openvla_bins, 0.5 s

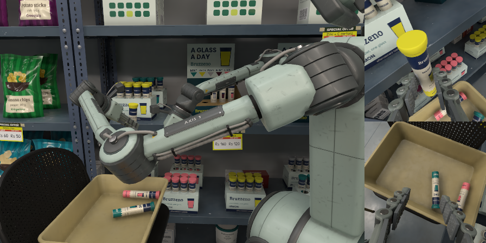R -95 120 878, -52 85 9, -11 -17 98, 55. L -185 9 980, 38 36 85, 85 22 -47, 27. Camera 1028, 0 -96 -26

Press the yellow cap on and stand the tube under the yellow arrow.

177 192 85 133 124 123 121 197 71 149 121 152 117 37
